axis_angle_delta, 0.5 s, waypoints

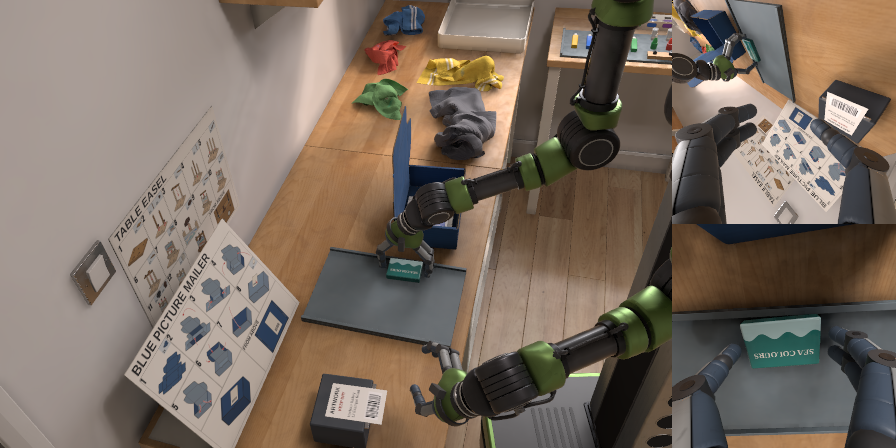R 460 -211 34, 0 0 -100, -97 23 0, 97, tips 0 -57 146, 12 56 146, -12 57 146. L 441 202 203, 37 -76 -53, 44 64 -63, 59, tips 0 38 146, 12 -38 147, -12 -38 146. Base. Camera 489 844 1221, 9 -71 -70, -99 -3 -10

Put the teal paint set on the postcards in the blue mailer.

right position: 0.0 0.1 -0.9; rotation: 0.03 -0.21 0.98 0.5; gripper: 9.1; thumb: 0.0 0.3 0.0; index: 0.0 -0.5 0.0; middle: 0.0 -0.5 0.0
left position: 0.0 0.0 0.0; gripper: 5.9; thumb: 0.0 0.0 0.0; index: 0.0 -0.1 0.0; middle: 0.0 0.0 0.0
base: 0.0 0.0 0.0
